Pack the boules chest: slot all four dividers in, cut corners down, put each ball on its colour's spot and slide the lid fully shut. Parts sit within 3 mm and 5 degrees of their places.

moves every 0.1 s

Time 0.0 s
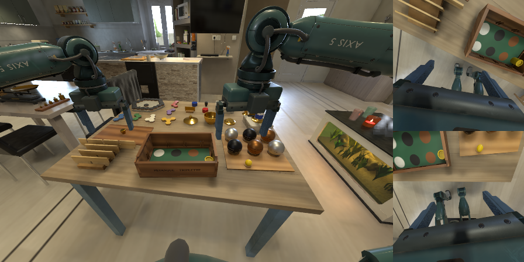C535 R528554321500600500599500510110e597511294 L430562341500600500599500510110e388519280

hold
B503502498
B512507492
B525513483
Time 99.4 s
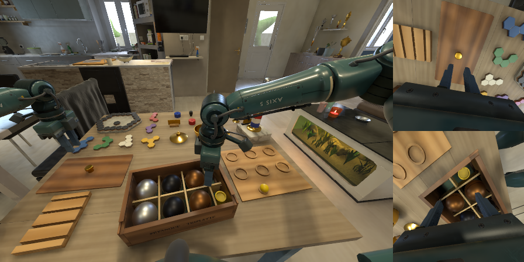C535 R512589320499600500485500401077e579512305 L383587348500600499491500600025e377535273

R564501503499487499500e557507475
R564501503500487499500e555511471
R564500503500486499500e554514466
R564501504499486499500
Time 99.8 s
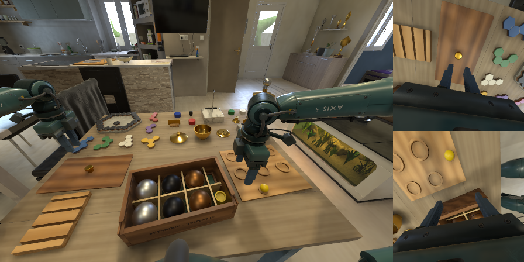C535 R539589321500600501506501400077e604517292 L383586348500600500491500600025e377535273

R562504504499487500500
R558508503500488500500
R542514502500491499500
R524519502500495499500
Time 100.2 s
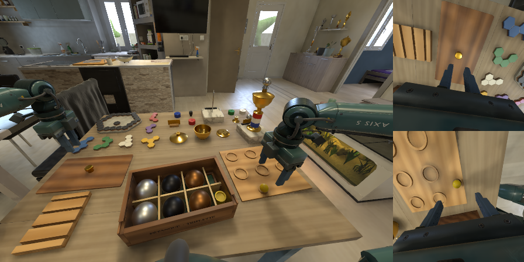C535 R560594321499600500521500402077e619527277 L383586348500600500491500600025e377535274

R510514502500498499500
hold
hold
R500500500
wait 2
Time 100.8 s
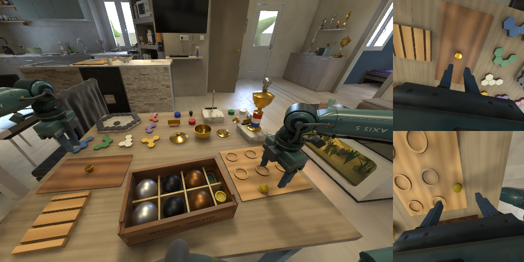C535 R562596322500600500522500402077e620528276 L383587348500600500491500600025e377535273

R501504502500500500469
R501509503
R501518503
R501526501e498513506
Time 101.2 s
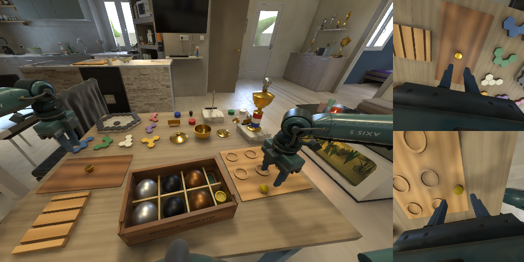C535 R562602323500600500522500402051e620530277 L383586348500600500491500600025e378535273

R500534500e498515507
R500536500500500500500e497513508
R500531500
R500522499
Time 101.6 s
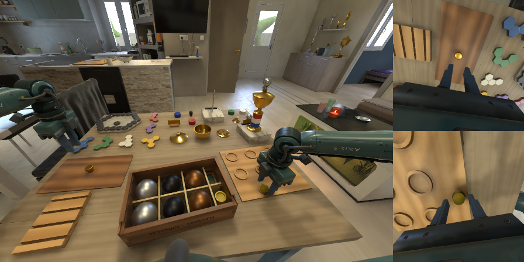C535 R562616323500600500522500402046e619535280 L383587348500600500491500600025e377535273

R500512499
hold
hold
hold
R500499500500500500472
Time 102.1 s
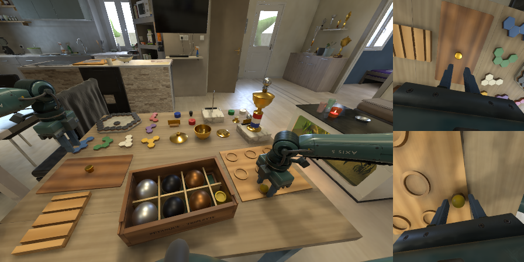C535 R562618323500600500522500402046e619536281 L383587348500600500491500600025e377535273

hold
hold
hold
hold
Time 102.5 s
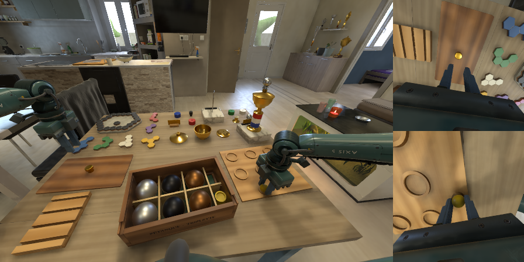C535 R562618323500600500522500402028e619536281 L383587348500600500491500600025e377535273

hold
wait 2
R500489500
R500476500
R500461500
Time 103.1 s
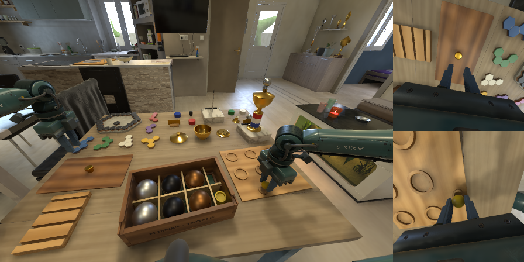C535 R562611322500600500522500402028e620535279 L383587348500600500491500600025e377535273

R498451500
R490448498e498482498
R480453494e491478506
R464469489
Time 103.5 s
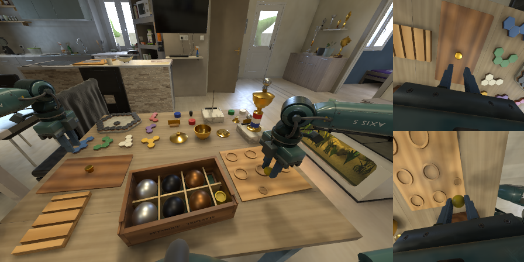C535 R556590321500600500522500402028e619528278 L383587348500600499491500600025e377535273

R451486486
R445496484
R445499484
R446502483e459484531
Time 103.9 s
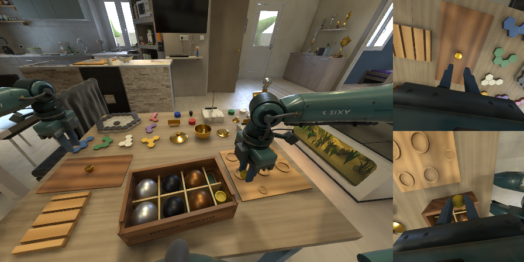C535 R533588314501600500522500402028e606521292 L383586348500600500491500600025e377535273

R450504484e457486528
R462507489
R476510494
R489508497
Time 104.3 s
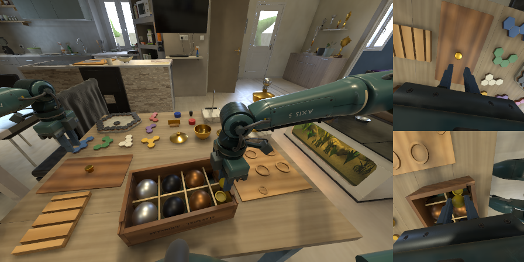C535 R518591310500600500522500402028e591517301 L383587348500600500491500600025e377535273

hold
hold
hold
hold
R501504502
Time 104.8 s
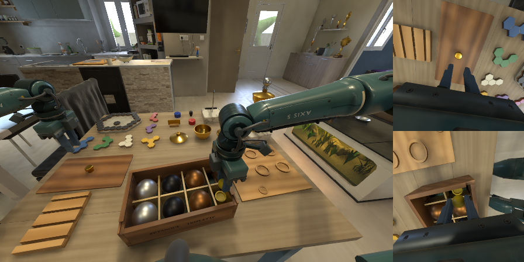C535 R518591310500600500522500402028e591518302 L383587348500600500491500600025e378535273

R501509503
R500516503
R500521501501500501500
R500525500
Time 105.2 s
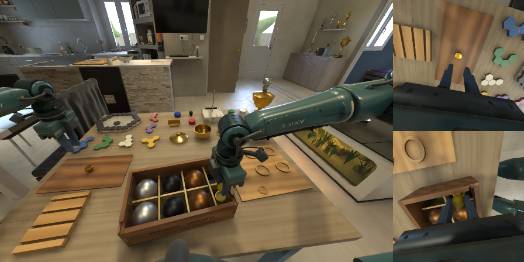C535 R518599311499600500522501402028e590521303 L383587348500600500491500600025e378535273

R501526500
R500522500e495508505
R500516500
R500508500500500500500
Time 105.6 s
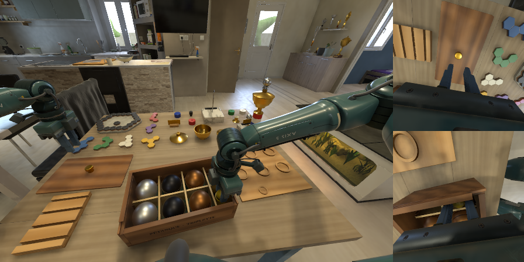C535 R518608311499600500522501402028e589525306 L383587348500600500491500600025e378535273

hold
hold
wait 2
R500500500500500500510
hold
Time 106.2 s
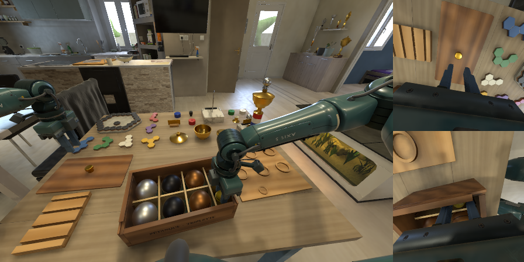C535 R518608311499600500522500402036e589525306 L383587348500600500491500600025e377535273

hold
hold
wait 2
R500488500 L506500513500500500524
R501475500 L511500527
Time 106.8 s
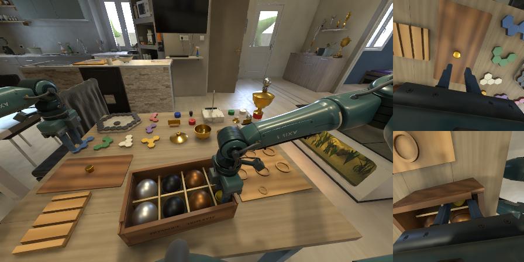C535 R519604311499600500522501402038e589525305 L385587351500600500491500600034e379535275

R507462502 L514500532500499500500
R516457504 L512500528
R532466508 L507499517
R548482511e541501468
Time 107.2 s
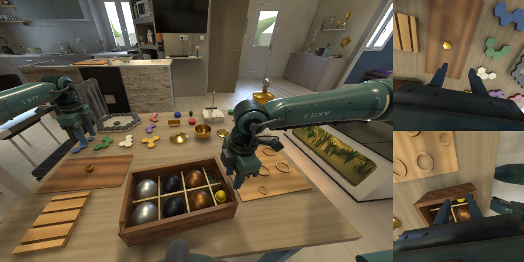C535 R526590313499600501522501402038e599519297 L389587361500600499490501600049e389535286

R556493513 L500500501
R557496513
R558498514
R557499514
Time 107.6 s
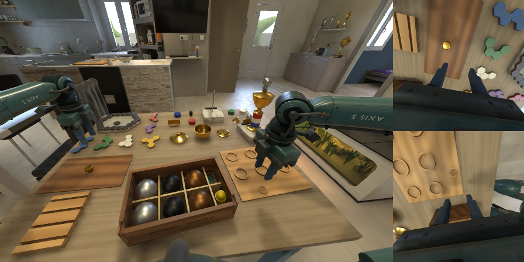C535 R553588319499600500522501402038e616525281 L389586361500600499490501600049e389535286

R556499513
R553499512500500498500
R542499510e512509479
R530499508e507504486
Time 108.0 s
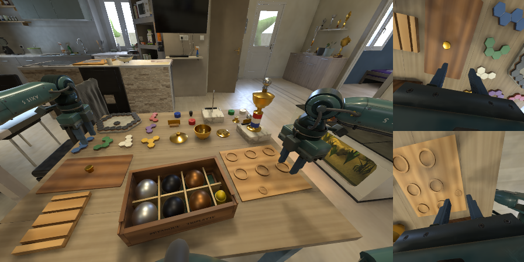C535 R573587323500600500522500402038e625532268 L389586361500600500490500600049e389535286

R515499504
R505500501
hold
hold
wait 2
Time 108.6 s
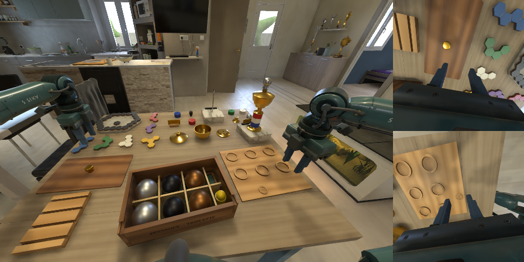C535 R576587323500600500522500402038e625533266 L389586361500600499490501600049e389535286

R499500501
hold
hold
hold
B496502500
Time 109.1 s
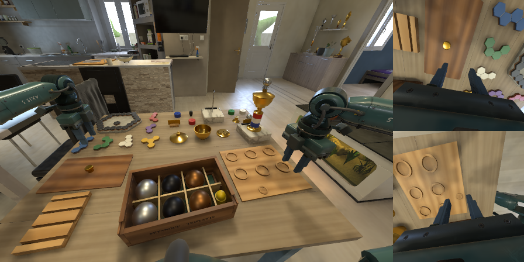C535 R576587324500600500522500402038e625533267 L389586361500600499490501600049e389535286

B486508499
R500500499 B474516497
R499499498500500500500 L499499498501500500500 B468520497
B473517498
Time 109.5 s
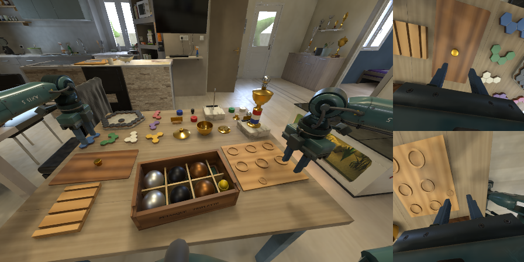C535 R576587324500600500522500402038e626533269 L389586361500600500490500599049e390535288

B486509499
hold
hold
hold
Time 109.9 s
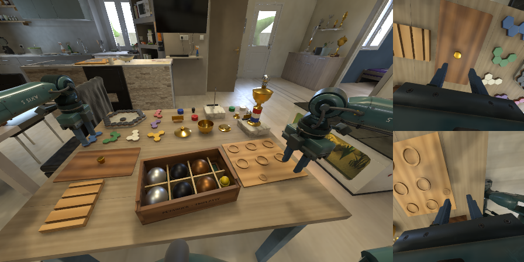C535 R576587324500600500522500402038e625533267 L389587361500600500490500600049e389535286

hold
hold
hold
L500514498
L501529497500500499500
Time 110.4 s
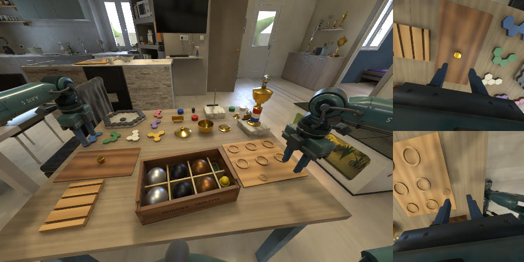C535 R576587324500600500522500402038e625533267 L389588361500600500490500600049e389536286

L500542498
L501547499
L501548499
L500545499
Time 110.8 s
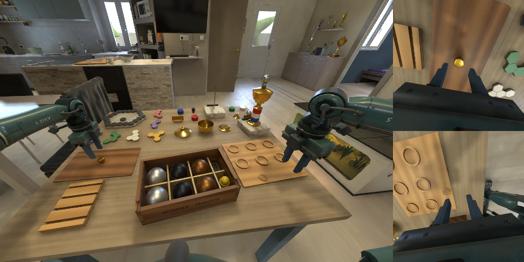C535 R576587324500600500522500402038e625533267 L389608360500600500490500599049e388545286

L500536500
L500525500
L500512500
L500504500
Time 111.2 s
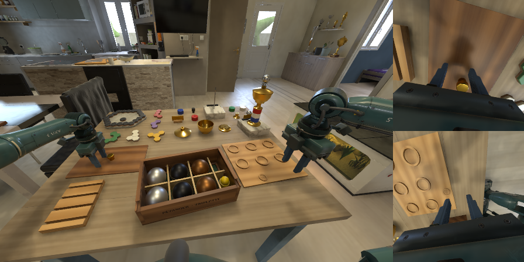C535 R576587324500600500522500402038e625533267 L389619360501600500490500599049e389550286

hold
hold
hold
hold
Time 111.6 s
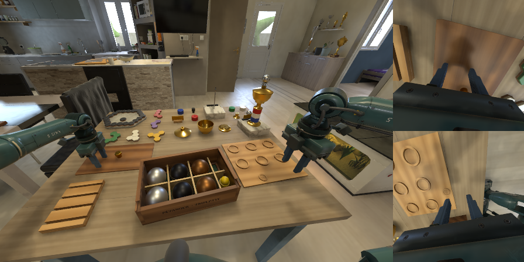C535 R576587324500600500522500402038e625533267 L389619360500600500490500599049e389550286

L504497509
L508495517500499500500
L515496518
L518499514500499500500
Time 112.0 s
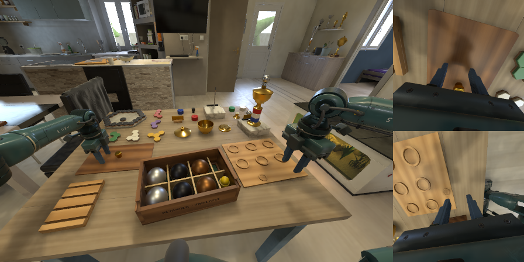C535 R576587324500600500522500402038e625533267 L392618365501600500489500599049e396551291

L519501509
L519503505
L519503503
L517503502
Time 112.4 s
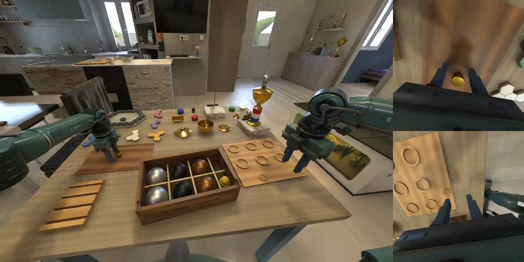C535 R576587324500600500522500402038e625533267 L401619368501600500488500599049e400551294

L510501501
hold
L500500500
hold
hold
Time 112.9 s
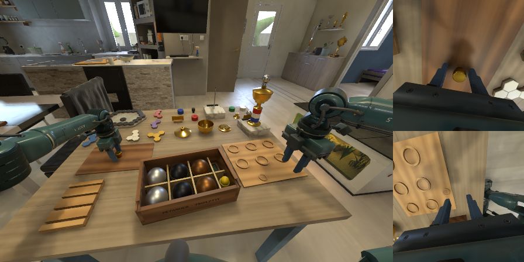C535 R576587324500600500522500402038e625533267 L403619368501600500488500599049e401551294

L502500502500500500468
L504500504
L504500503
hold
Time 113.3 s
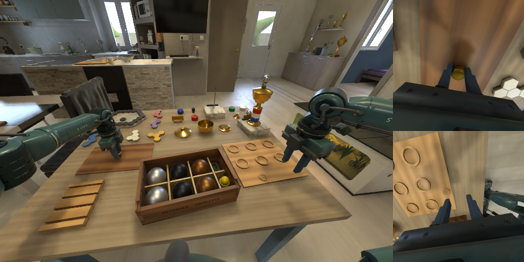C535 R576587324500600500522500402038e625533267 L404619369501600500488500599029e402552295

hold
L500486500
L500470500
L499450501
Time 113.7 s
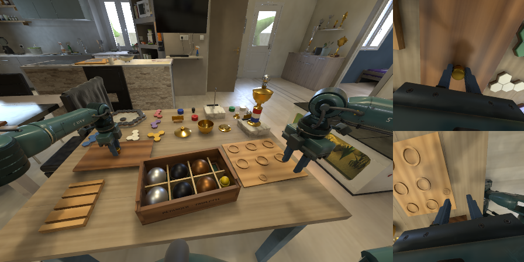C535 R576587324500600500522500402038e625533267 L404611369500600500489500599029e401549295

L501439499
L508438493
L519446484500499500500
L531467472e478478481
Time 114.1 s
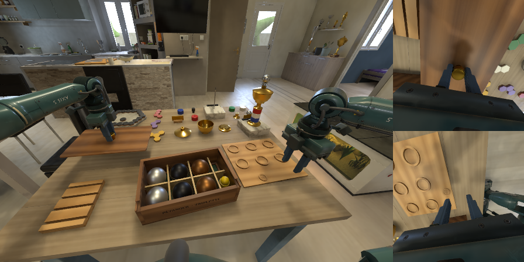C535 R576587324500600500522500402038e625533267 L410587365500600501488499599029e396537292

L542487462500499499500
L548498456499498499500
L549500455499498499500
L550500455
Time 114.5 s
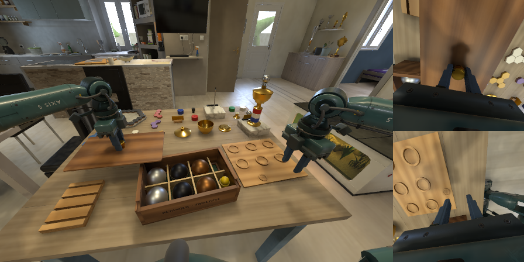C535 R576587324500600500522500402038e625533267 L427586348500600500486500599029e388533284

L551500455499499499500
L550499455499498499500
L551500455500498499500
L550500456500498499500e510494508
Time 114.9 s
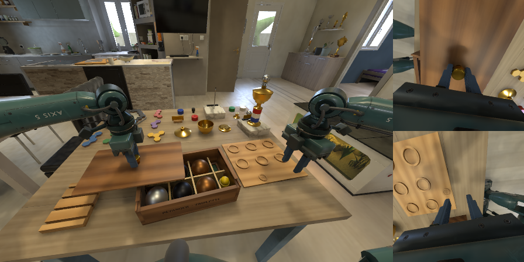C535 R576587324500600500522500402038e625533267 L450586327500600501483499599029e388532284

L551499455e516490512
L551499455499499500500
L551500455499498500500
L550500456
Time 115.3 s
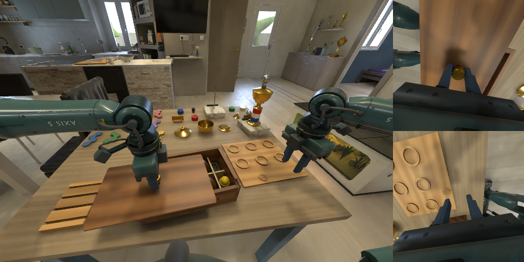C535 R576587324500600500522500402038e625533267 L471586307500600501480499598029e397528290

L550499455499499499500
L550499455499499499500
L549500456500498500500
L547506458e555492517
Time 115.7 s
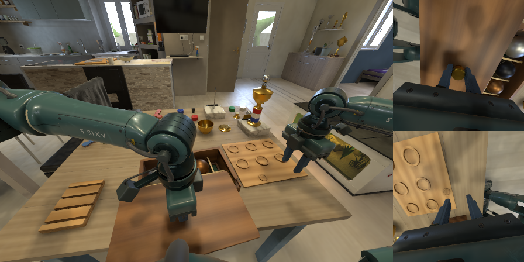C535 R576587324500600500522500402038e625533267 L492586288499600501478499597029e416524299

L543514461499499500500e555496513
L528522474499499499500
L513525489
L503517498
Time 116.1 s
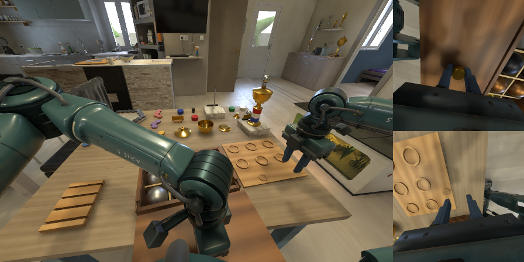C535 R576587324500600500522500402038e625533267 L502596279500600500477500597029e432526303

L500507500
hold
L500499500
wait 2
L497499505
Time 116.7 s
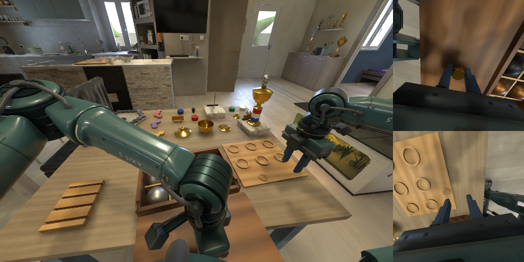C535 R576587324500600500522500402038e625533267 L502596279500600500477500597029e433527303

L494500510
L494500514
L496499516
L496499518
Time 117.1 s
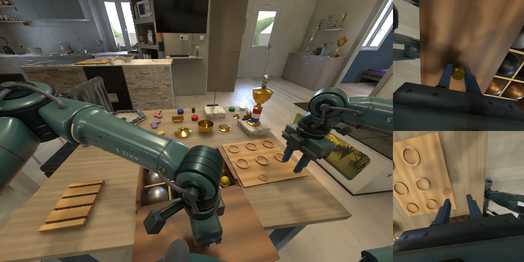C535 R576587324500600500522500402038e625533267 L500596284500600500477500597029e429527303

L495500520
L494500524
L493500528
L492500533
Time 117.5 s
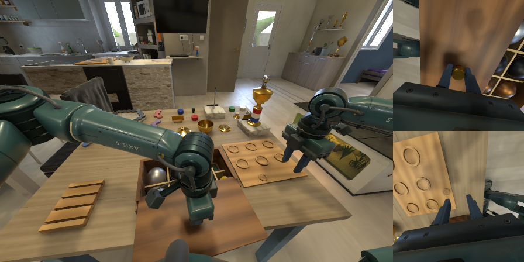C535 R576587324500600500522500402038e625533267 L497597294500600500477500597029e424529302

L491500536
L491499537501500501500
L491499537
L491499537
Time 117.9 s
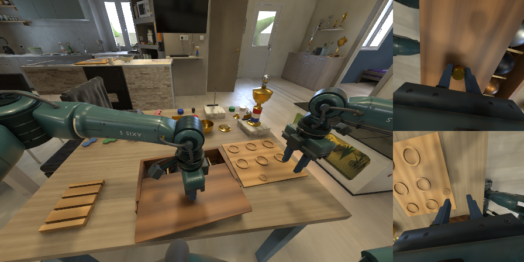C535 R576587324500600500522500402038e625533267 L494597310499600500477500597029e420531302

L491499537
L492499533
L493499528
L496499519
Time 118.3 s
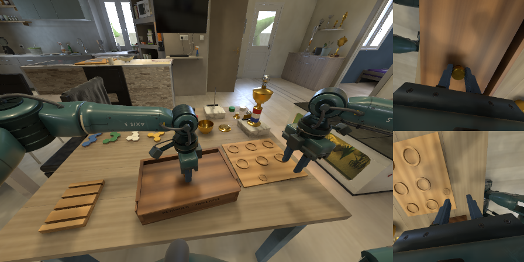C535 R576587324500600500522500402038e625533267 L490597324499600500477500597029e420532302

L498499510
L499499503
L499499503
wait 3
L499500503501500500521
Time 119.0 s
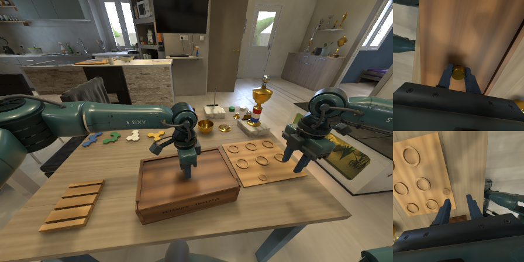C535 R576587324500600500522500402038e625533267 L490597327500600499477501597029e420533302

hold
hold
hold
hold
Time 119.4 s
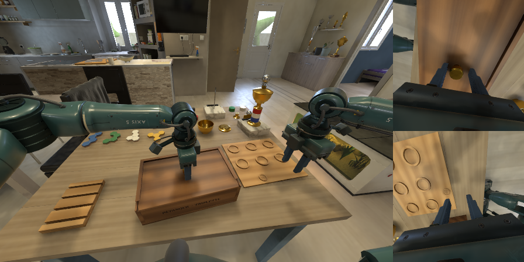C535 R576587324500600500522500402038e625533267 L490597327500600500477500597050e420533302

hold
hold
hold
L500488499
L499474498
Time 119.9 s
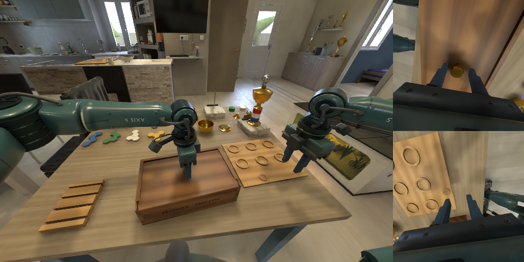C535 R576587324500600500522500402038e625533267 L490593327500600500477500597050e420532302

L492464490e489477492
L483463479e479478488
L474470468e467483483
L469481461e463488480
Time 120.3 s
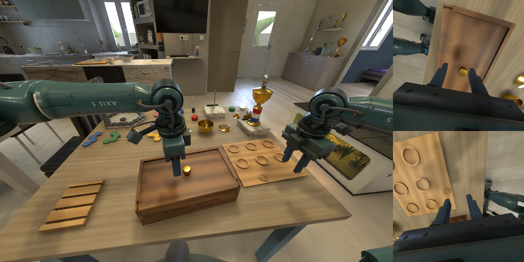C535 R576587324500600500522500402038e625533267 L481579317500600501477499597050e411523297

L472488465499500500500
L481493475
L491497488
L497499496
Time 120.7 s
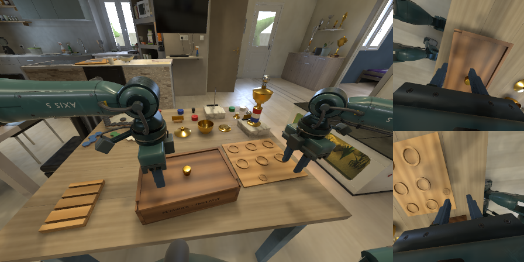C535 R576587324500600500522500402038e625533267 L474577308500600500477500597050e401521291

hold
hold
hold
hold
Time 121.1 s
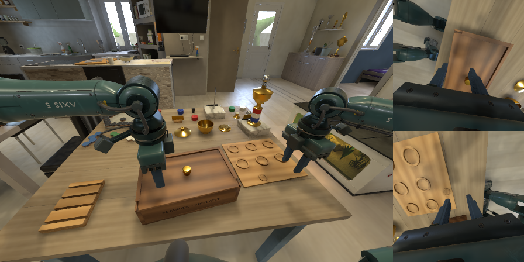C535 R576587324500600500522500402038e625533267 L474577308500600500477500597050e401521291

hold
hold
hold
hold
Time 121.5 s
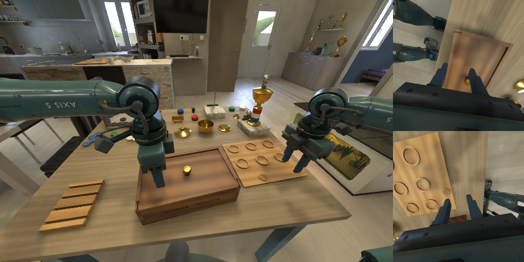C535 R576587324500600500522500402038e625533267 L474577308500600500477500597050e401521291

done
